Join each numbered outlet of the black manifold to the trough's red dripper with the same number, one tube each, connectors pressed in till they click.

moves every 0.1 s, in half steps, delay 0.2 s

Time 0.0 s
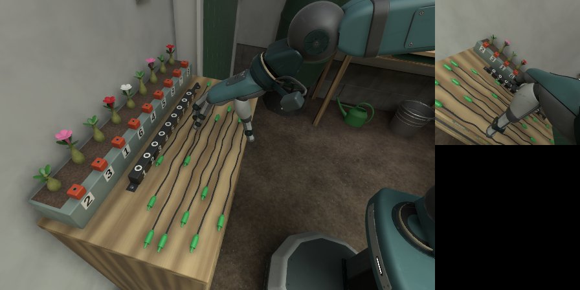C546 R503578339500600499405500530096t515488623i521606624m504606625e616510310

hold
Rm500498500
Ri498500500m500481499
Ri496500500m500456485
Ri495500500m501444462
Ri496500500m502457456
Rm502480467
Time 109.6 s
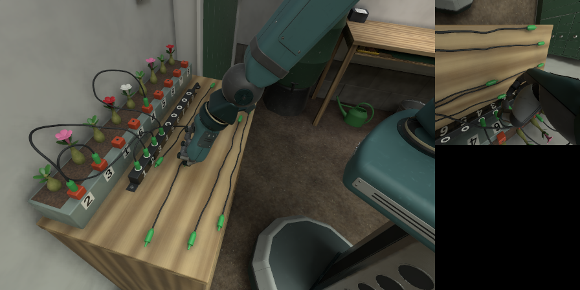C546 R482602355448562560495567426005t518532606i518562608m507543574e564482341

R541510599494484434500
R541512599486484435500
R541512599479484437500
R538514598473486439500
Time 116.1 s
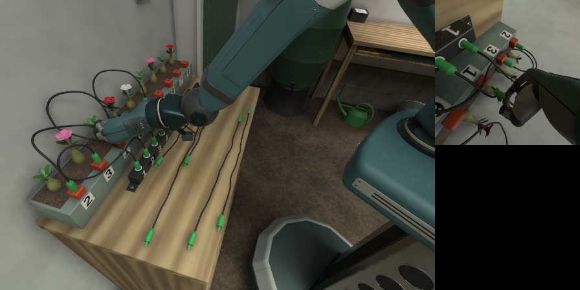C546 R436586351428530562435503424000t517538606i519551607m507545563e548497339

hold
Rt501508496
R500500500500500502500
R501500498508498506500
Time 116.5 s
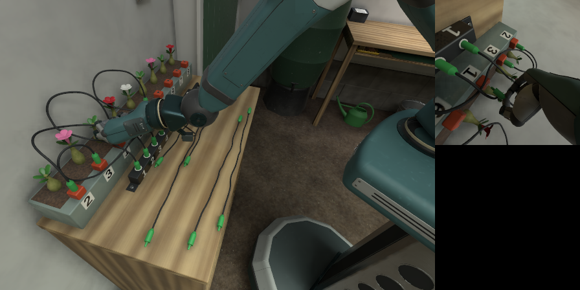C546 R436586351428530562436503424000t517538607i519551608m507545563e548497339

R505502495517494510500
R506504492522494513500
R506506492520494514500
R503506495513496509500
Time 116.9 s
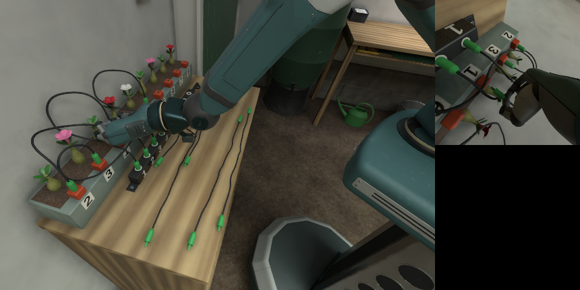C546 R437586350425521562437506422000t517538607i519551608m507545563e546499339

R501504498
R500506500500500502500
R500508502
R500510502
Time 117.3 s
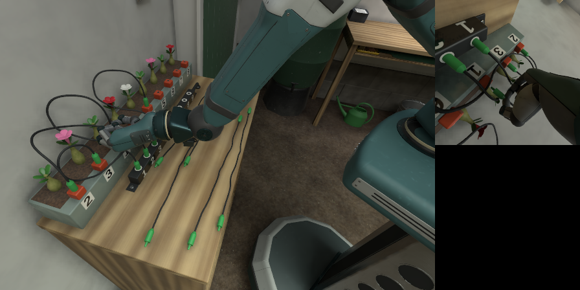C546 R437587349423512562438508422000t517538607i519551608m507545563e545501338

R500510500
R502512500t501509495i501493495
R500514500t502510494i502491494
R500516500t502512493i502490493
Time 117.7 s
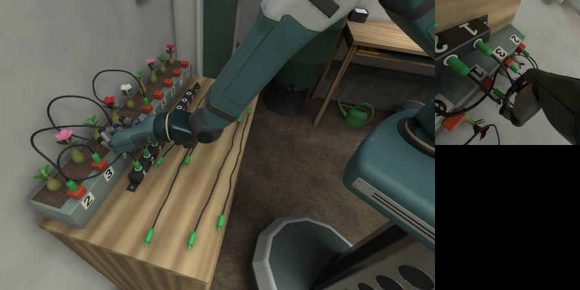C546 R437588349423512562438508422000t517537607i519551608m507545563e544503338

Rt502513492i503489492
Rt502514491i503487491
Rt502516490i503486490
R500512502
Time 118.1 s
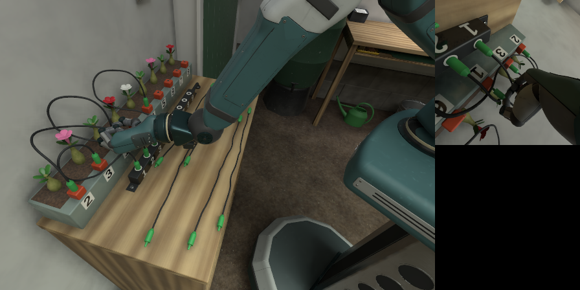C546 R437588349423512562438508422000t517538607i519551608m507545563e544503338

R502502501
R502488500
R502484500503500505500
R504484499505500513500t502514492i503488492
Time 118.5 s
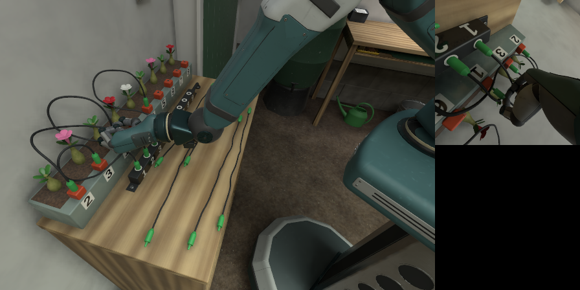C546 R437588349423513562438508422000t517538607i519551608m507545563e545502338

R508494498506500517500t502509495i502492495
R508498498507500519500t501507496i501493496
R508500498507500519500
R508500498507500519500
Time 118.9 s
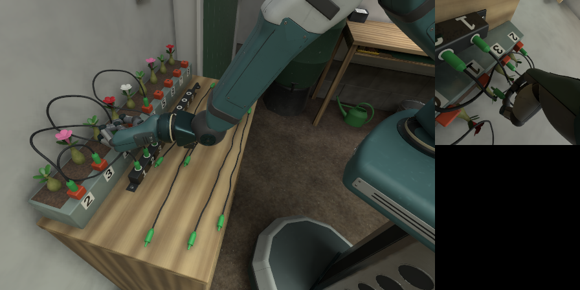C546 R438585349422502562438505422000t517538607i519551608m507545563e543503338

R508500498507500519500t501508496
R506500499506500517500
R504500499505500511500
hold
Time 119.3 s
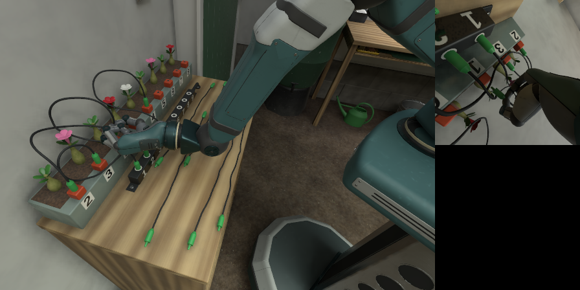C546 R440585349422489562438500422000t517538607i519551608m507545563e541508338

R500500500500500502500
hold
hold
R498498500499500494500
